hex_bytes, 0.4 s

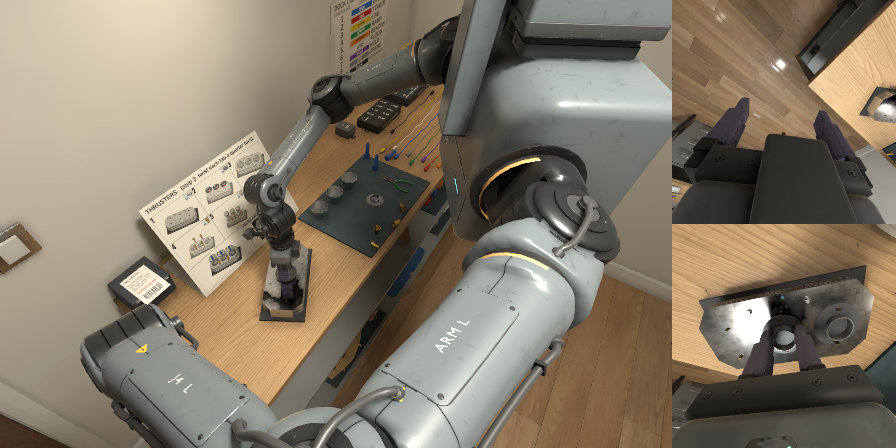R -137 886 627, 0 100 -1, 4 1 100, 32. L -220 682 171, 0 100 0, 7 0 100, 94. Base. Camera 951, 0 74 67, 100 0 0

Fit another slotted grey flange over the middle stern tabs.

7F67F382B800800800FF2800800800800800800000800800800
